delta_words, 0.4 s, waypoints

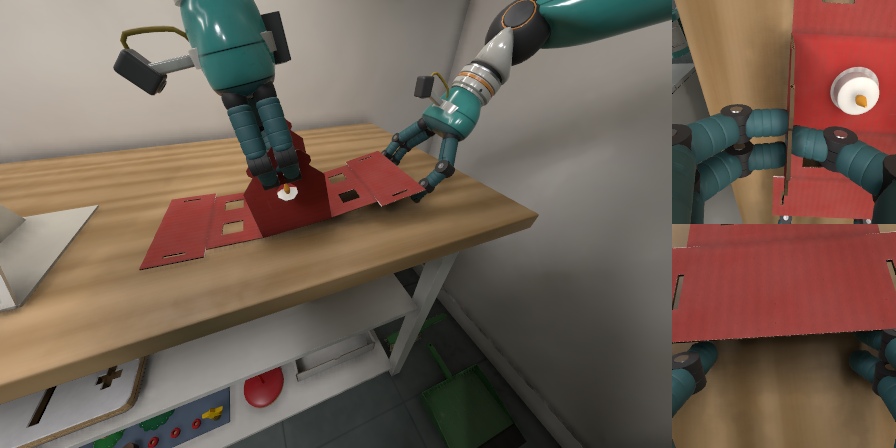R 115 182 355, -54 82 -17, -29 1 96, 88, tips 0 -53 146, 12 53 147, -12 52 147. L -61 119 231, 18 98 4, -29 1 96, 0, tips 0 10 130, 12 -4 130, -12 -4 131. Base. Head -32 39. Camera 206, 0 63 78, 100 0 0

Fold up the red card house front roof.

R left 5 up 2 near 2 tipnear 2 cw 3 tipright 1 close 1t500500500i500500500m500500501 L right 13 down 6 away 4 tipnear 2 tipleft 8t500486491i500513491m500512492 B500500500
